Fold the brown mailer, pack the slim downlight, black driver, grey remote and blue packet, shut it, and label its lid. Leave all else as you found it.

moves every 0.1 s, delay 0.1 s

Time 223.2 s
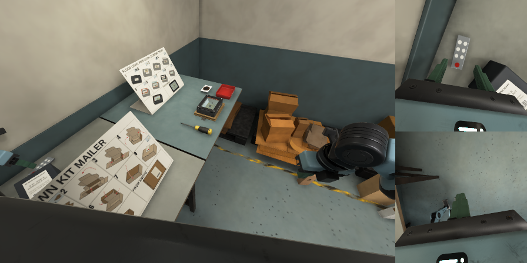C547 R586618306502598517599500487000e638567242 L318641331505597525598500478062e359558261 E508547

L501500500
L501503502
L500515507500501500500
L500528513500502500500
L500530512500502500500
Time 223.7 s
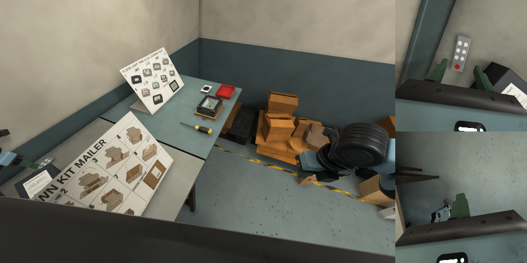C547 R586618306502598517599500487000e638567242 L318647334506597525597500477062e362563268 E508547

L500521506
L499512501
L500510500
L501508500500500500464
L500505500
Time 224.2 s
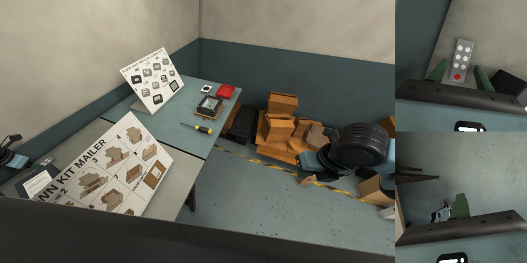C547 R586618306502598517599500487000e638567242 L318655336506597525597500476057e368572275 E508547

hold
hold
hold
hold
L500497500
L500492500
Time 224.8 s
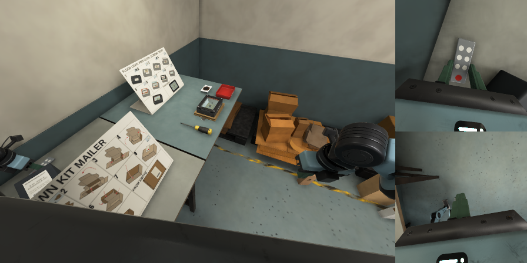C547 R586618306502598517599500487000e638567242 L318656336506597525597500476037e369573275 E508547

L500482500
L503470498
L505462497
L508456496
L514450497
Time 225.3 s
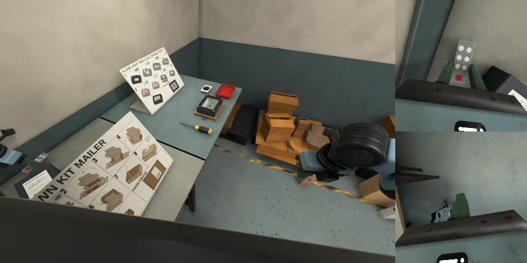C547 R586618306502598517599500487000e638567242 L320642335506597525597501476037e359558263 E508547

L521446497
L529447497500499499500
L534450497
L536451497499498499500
L537451497499498499500
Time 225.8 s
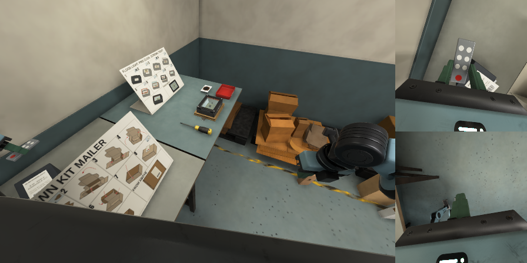C547 R586618306502598517599500487000e638567242 L333614333505596526597501477037e354548245 E508547

L538452497
L541455498500499499500e498499492
L546460499500498499500e499502498
L551466502499498499500
L555473503499499499500
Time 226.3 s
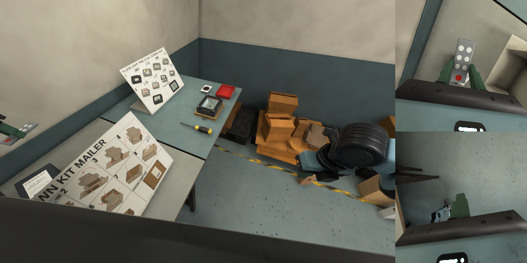C547 R586618306502598517599500486000e638567242 L355590332504596526598501482037e353547242 E508547

L557478505499499499500
L558480505
L559481505499499500500
L559481505500498500500
L558481505500498499500
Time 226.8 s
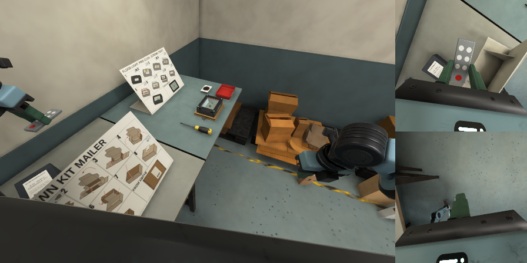C547 R586618306502598517599500486000e638567242 L385578334503597526599501484037e355546253 E508547

L558481505
L547485504500499500500
L524492502500499500500
hold
L499500500
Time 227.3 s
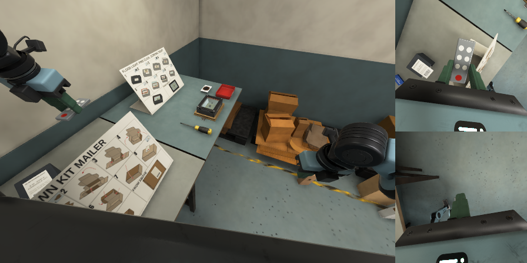C547 R586618306502599517599500487000e638567242 L407570335503597526599501487037e359545265 E508547

hold
B499500502
B497500507
B494501515
B491501525
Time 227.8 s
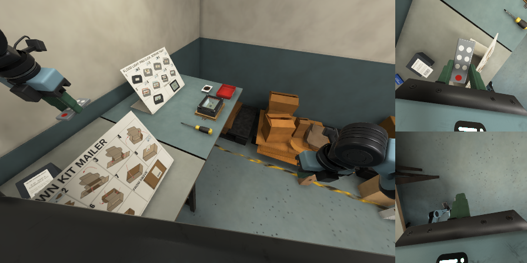C547 R586618306502599517599500487000e638567242 L407571335503597525599500487037e359545264 E508547

B487501534
B484501541
B481501548
B479501556
B477501562
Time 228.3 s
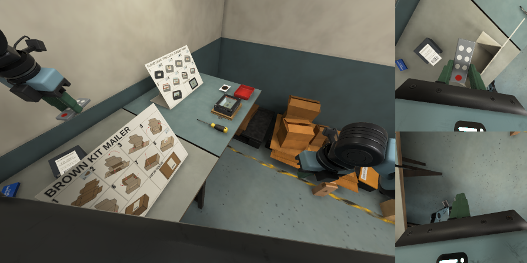C547 R586618306502599517599500487000e637567244 L407571335503597526599500487037e358545261 E508547

B475501567
B473501572
B471501577
B469501580
B469501581
